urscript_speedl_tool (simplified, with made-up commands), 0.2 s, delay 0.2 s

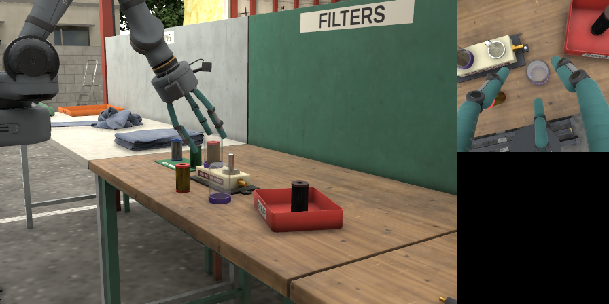R -52 187 1225, 46 85 23, 78 -27 -56, 78. Camera 357, 0 18 98, 100 0 0

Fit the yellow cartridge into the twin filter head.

speedl(in_tool([0.004, -0.218, 0.025, 0.16, 0.17, -0.36]), a=5)
rq_move(99)
